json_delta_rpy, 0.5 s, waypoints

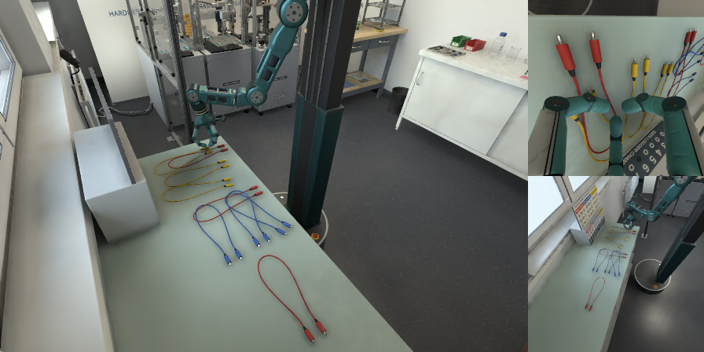R 431 -74 47, 13 58 -81, 54 64 54, 20, tips 0 -18 136, 16 9 136, -16 9 136. Base. Camera 748 990 792, -38 -66 -64, -88 48 2

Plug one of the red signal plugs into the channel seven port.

{"arm": {"position": {"x": -42.3, "y": -25.9, "z": -2.0}, "rotation": {"roll": -4.4, "pitch": 14.4, "yaw": 45.0}, "thumb": {"thumb_x": 0.0, "thumb_y": -0.6, "thumb_z": 0.4}, "index": {"index_x": 0.6, "index_y": 0.2, "index_z": 0.5}, "middle": {"middle_x": 0.3, "middle_y": -0.3, "middle_z": 0.0}}, "base": {"forward": 0.0, "left": 0.0, "turn_left": -0.1}}
